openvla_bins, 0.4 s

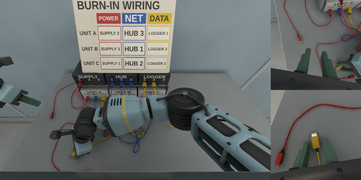R -248 261 479, -43 76 49, -49 -65 58, 30. L -383 44 422, 11 42 90, 94 25 -23, 25. Base. Head 0 48. Camera 546, 0 -67 -74

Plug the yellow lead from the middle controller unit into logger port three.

127 129 129 128 129 129 0 128 128 128 128 128 128 58 128 128 128 128 128
